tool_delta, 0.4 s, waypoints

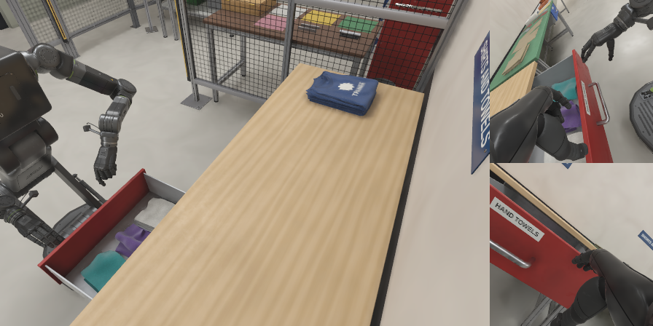R -758 1040 591, 49 83 -26, 73 -56 -39, 96, tips 15 -12 123, 21 106 124, 4 106 125, -13 107 122, -28 103 103. L -562 907 804, 0 100 0, 22 0 98, 46, tips 15 -5 124, 15 -88 125, 6 -44 74, -10 -40 66, -21 -39 60. Base. Camera 1761, 0 72 69, 100 0 0

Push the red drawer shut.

R516482535490500500499t500500500i500500500m500501500r500501499l500501499 L500500500500500500500t500500500i500500500m500500501r500500500l500500500 B500500500
